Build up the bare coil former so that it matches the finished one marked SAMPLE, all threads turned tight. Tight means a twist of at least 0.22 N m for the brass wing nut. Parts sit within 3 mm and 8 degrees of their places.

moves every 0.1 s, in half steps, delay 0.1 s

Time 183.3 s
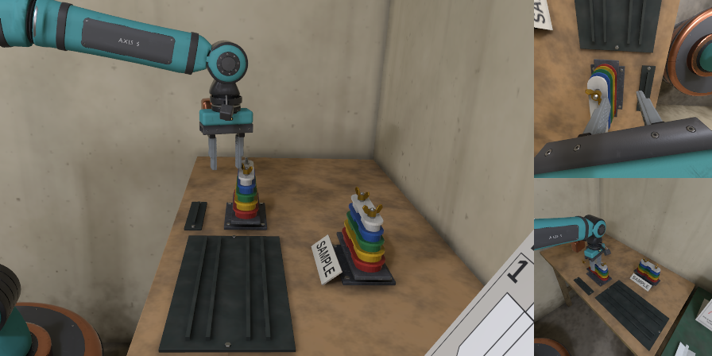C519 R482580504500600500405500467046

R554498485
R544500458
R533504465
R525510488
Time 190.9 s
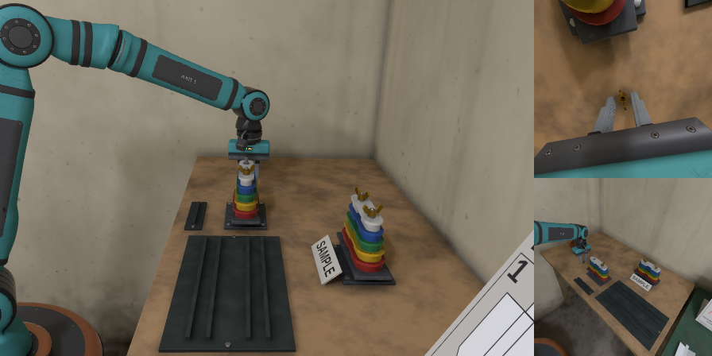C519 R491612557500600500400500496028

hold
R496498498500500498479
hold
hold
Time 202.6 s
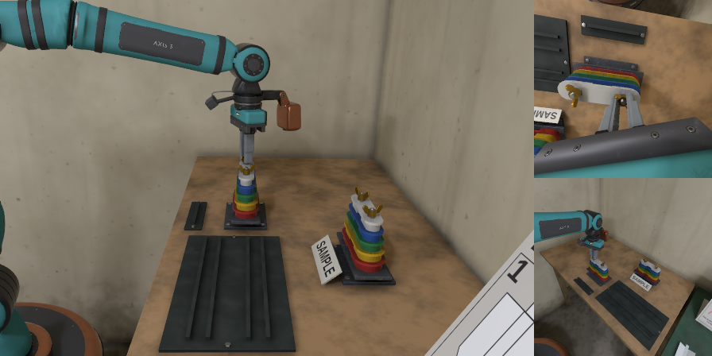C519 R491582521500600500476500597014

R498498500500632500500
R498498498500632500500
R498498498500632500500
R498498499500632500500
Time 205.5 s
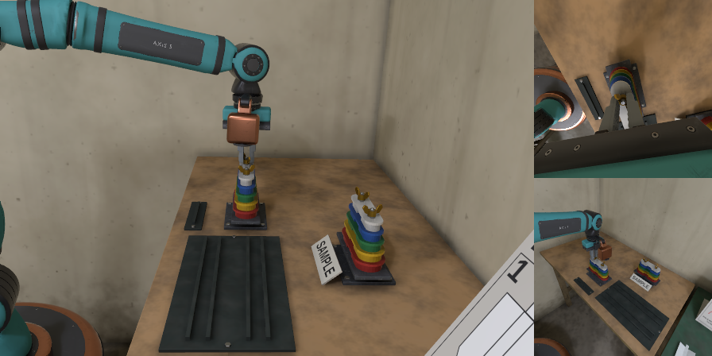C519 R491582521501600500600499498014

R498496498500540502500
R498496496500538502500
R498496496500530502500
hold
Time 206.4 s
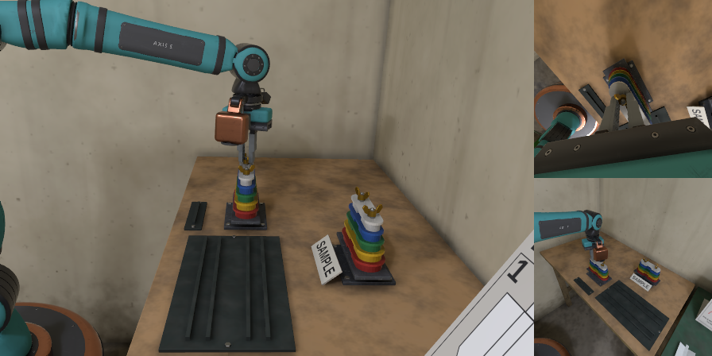C519 R491582521500600500597500476014

R497496497500510500500
R497496497500520500500
R497496497500532500500
R497496497500540500500
R497496497500538500500
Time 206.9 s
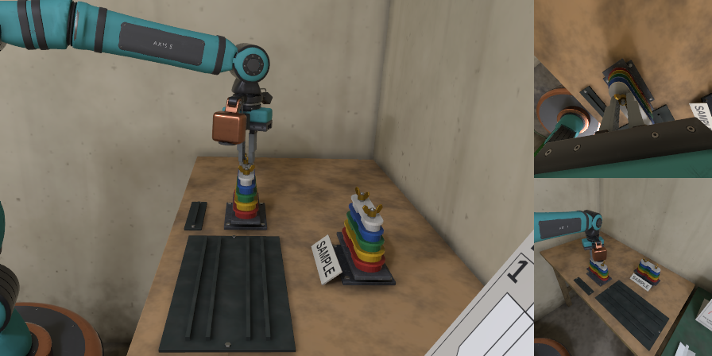C519 R491582521500600500594500466014

R497496497500530500500
hold
hold
hold
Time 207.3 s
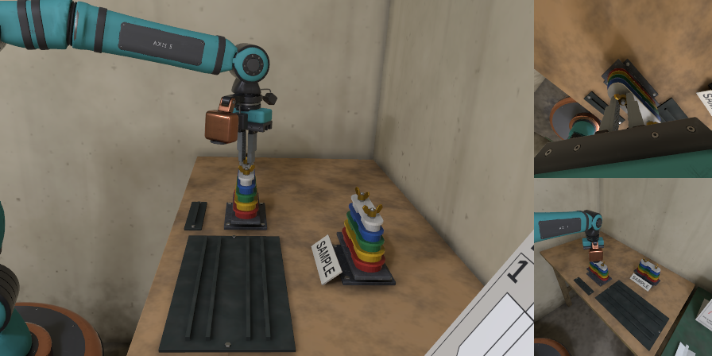C519 R491582521500600500589500453014

hold
hold
R496496497500504500514
hold
hold
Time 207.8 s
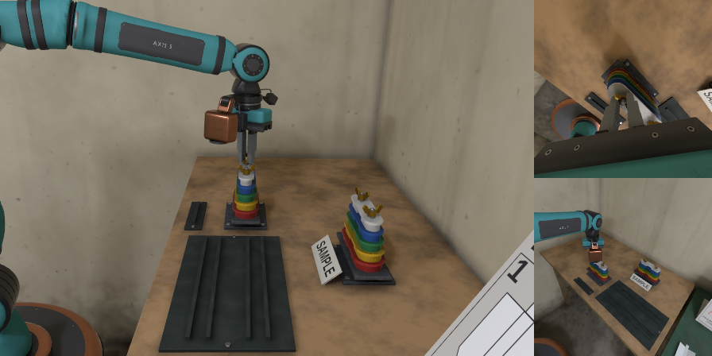C519 R491582521500600500588500452028

hold
R499492498
R499480498
R497456499500500500532
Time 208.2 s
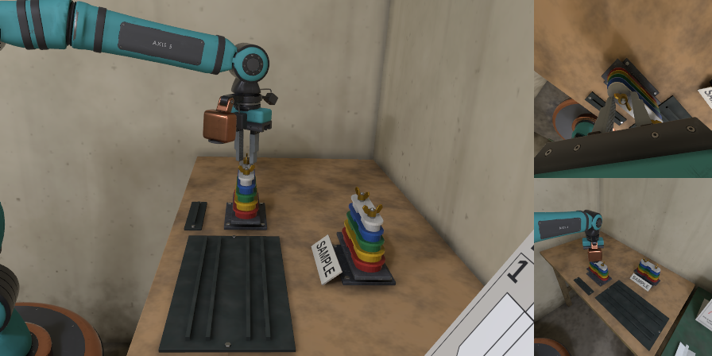C519 R491581521500600500587500451028

R497426499
R497400499
R497386499
R497394499
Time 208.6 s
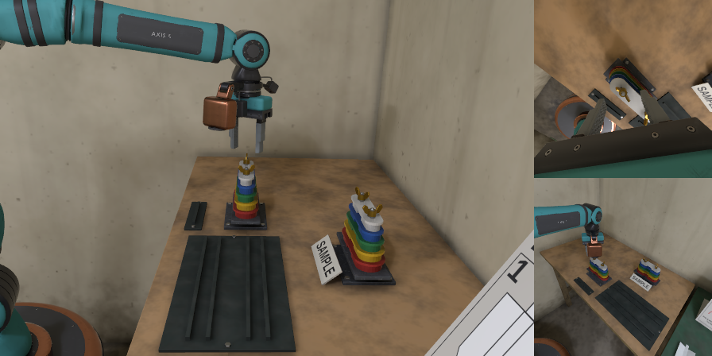C519 R491570521500600500587500451060

R497416499
R498444497
hold
hold
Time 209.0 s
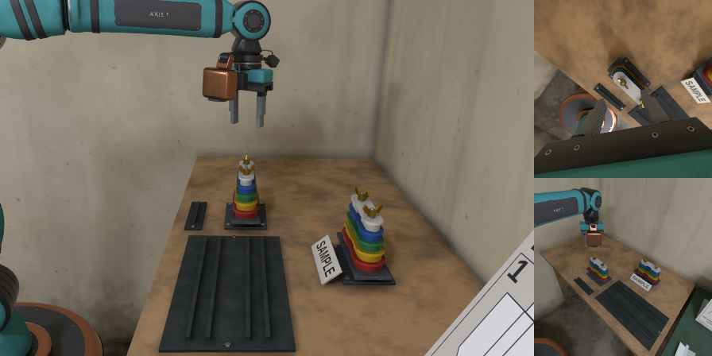C519 R491558521500600500587500451060

hold
R497496499
hold
hold
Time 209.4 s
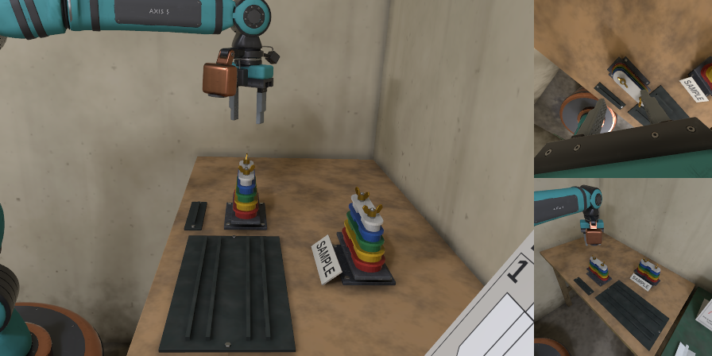C519 R491557521500600500587500451060

hold
hold
hold
hold
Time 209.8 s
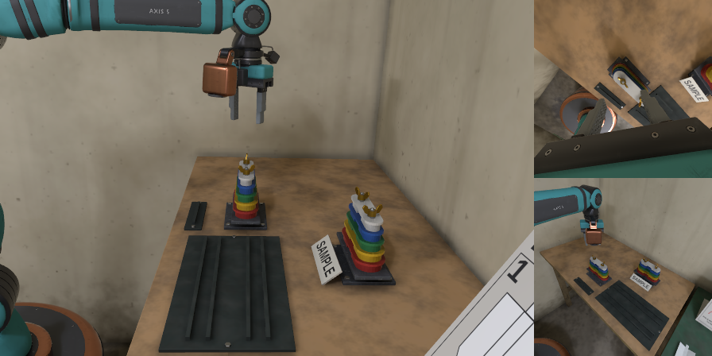C519 R491557521500600500587500451060

hold
hold
hold
hold
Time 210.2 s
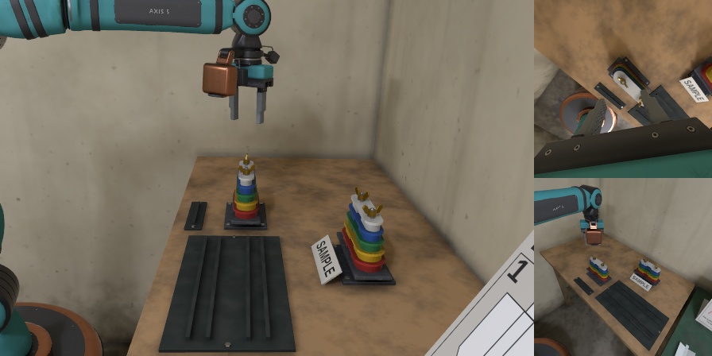C519 R491557521500600500587500451060

done
